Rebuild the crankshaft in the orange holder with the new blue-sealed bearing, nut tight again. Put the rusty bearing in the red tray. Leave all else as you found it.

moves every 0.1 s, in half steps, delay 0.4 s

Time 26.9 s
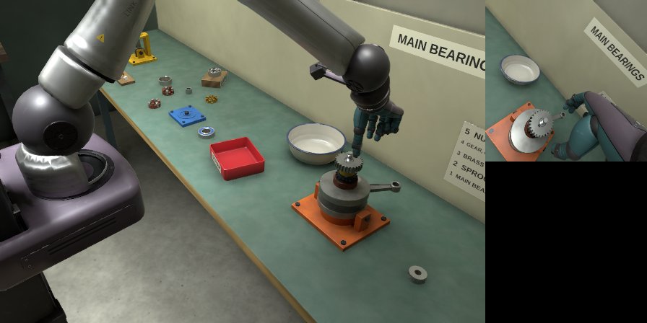C536 R564617430500600500564500577068t515505624i524588626m507588625r490540566l478540559e478514415

R498526499t500504500i500499500m500498500
R498512499501500498500t500513500i500489500m500488500
R498506499
Rt500504500i500490500m500498500
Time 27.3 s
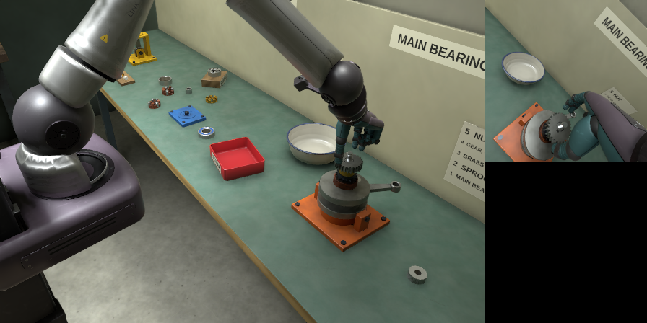C536 R559628434500600499568501574068t515505624i524588626m507588625r490540566l478540559e479517418

Rt501509499i499499499m500497499r500500499
Rt501522497i499493499m500490498r500500497l500500498
Rt503535492i498486498m499484496
Ri498485498m499483496r500500497l501500497
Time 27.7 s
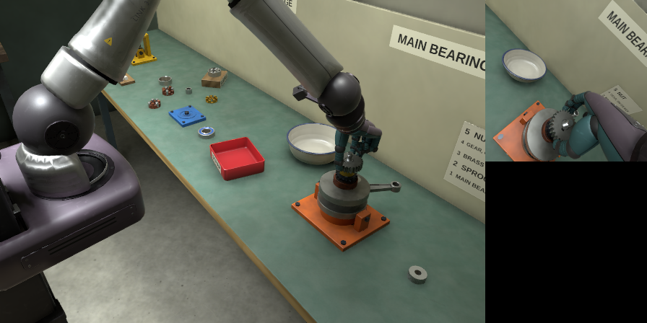C536 R559632434500600500568500574056t515511624i524583626m507583625r490540566l478540559e481518418

Rt503535491i498482497m500480495r500500497
R500496500l501501498
R498488499r500500497l501501498
R498472499i498483498l500500498
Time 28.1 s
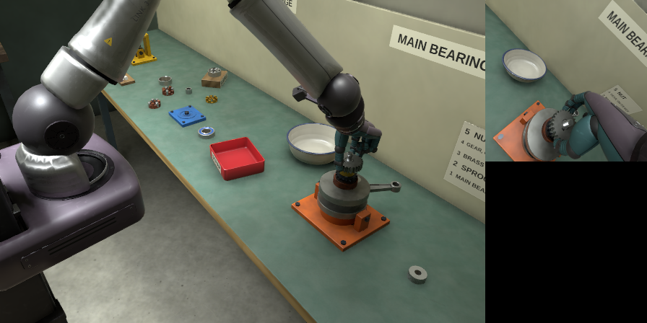C536 R559632434500600500568500574054t515513624i524582625m506583625r490540564l478540558e481518417

R498450499r500501497l500500498
R497428497
R489412494r500501498l500501498
R474416484
